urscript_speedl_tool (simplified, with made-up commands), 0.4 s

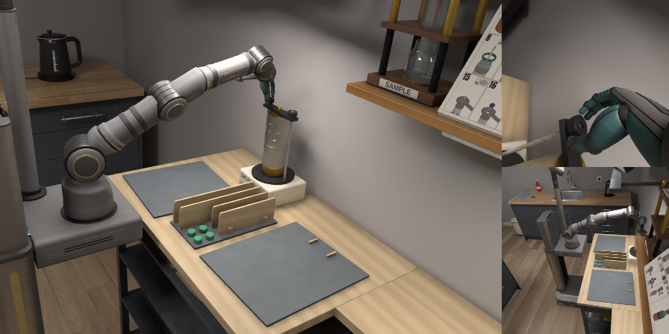R 101 488 1536, 22 96 17, 19 -22 96, 37, tips 13 14 104, 20 64 105, 6 64 105. Base. Camera 1663, 4 44 90, 100 -8 0

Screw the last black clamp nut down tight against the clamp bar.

speedl(in_tool([0.000, -0.001, 0.004, 0.00, 0.00, 0.00]), a=5)
rq_move(138)
set_thumb([0.000, 0.000, 0.000])
set_index([0.000, 0.000, 0.000])
set_middle([0.000, 0.000, 0.000])
set_base([0.000, 0.000, 0.000])
